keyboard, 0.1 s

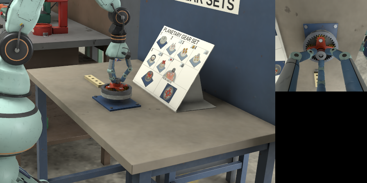R -58 514 1702, 0 100 0, -100 0 3, 27, tips 0 -22 148, 19 10 148, -18 11 147. Base. Camera 619, 2 32 95, 100 -5 0

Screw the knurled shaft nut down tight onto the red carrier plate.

> e12 x15 thumb 0 1 -1 index -2 -1 -2 middle 1 -1 -2
